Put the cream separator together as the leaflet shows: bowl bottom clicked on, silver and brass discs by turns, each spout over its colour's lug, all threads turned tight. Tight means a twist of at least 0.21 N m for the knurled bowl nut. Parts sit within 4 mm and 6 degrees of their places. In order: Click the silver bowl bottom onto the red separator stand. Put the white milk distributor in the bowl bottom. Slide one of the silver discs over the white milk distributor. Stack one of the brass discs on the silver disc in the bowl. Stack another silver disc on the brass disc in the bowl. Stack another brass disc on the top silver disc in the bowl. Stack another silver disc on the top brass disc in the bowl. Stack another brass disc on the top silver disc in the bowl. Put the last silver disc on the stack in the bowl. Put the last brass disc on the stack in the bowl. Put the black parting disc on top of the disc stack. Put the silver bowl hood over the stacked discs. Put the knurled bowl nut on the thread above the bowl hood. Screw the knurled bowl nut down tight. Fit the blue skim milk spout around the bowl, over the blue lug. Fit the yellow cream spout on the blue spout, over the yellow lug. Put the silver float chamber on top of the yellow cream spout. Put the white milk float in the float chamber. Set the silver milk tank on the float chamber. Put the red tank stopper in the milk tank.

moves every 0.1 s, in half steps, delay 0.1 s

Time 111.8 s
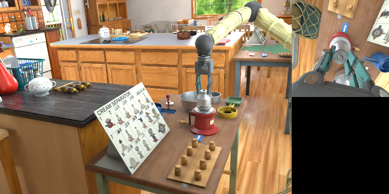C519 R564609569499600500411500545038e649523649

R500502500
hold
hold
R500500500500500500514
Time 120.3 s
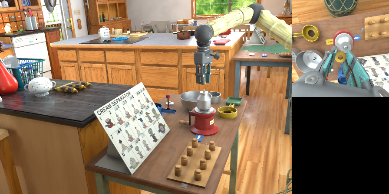C519 R564597571499600501424500436028e652525651

R501522488
hold
hold
hold
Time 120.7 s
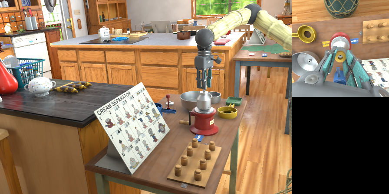C519 R564601569499600500424499435028e650526651

R500502500
R501506502
R500510500
R500514500
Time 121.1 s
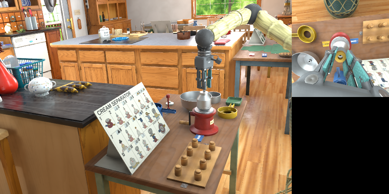C519 R564602569499600500424499435028e650526652

R500514500
R500512500
R500508500
hold
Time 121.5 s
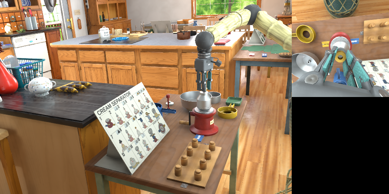C519 R564605569499600500424499435028e650527652

hold
R499500498500544500500e500492496
R499500498500588500500
R500500500500604500500e505466484
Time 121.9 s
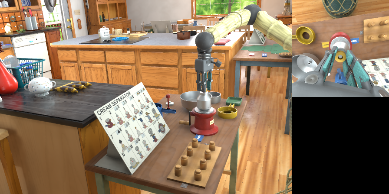C519 R564605569499600499412499453028e650524651

R500500500502606499500e505464482
R500500500502606499500e504464480
R500500500502606499500
R500500500502608499500e504460476
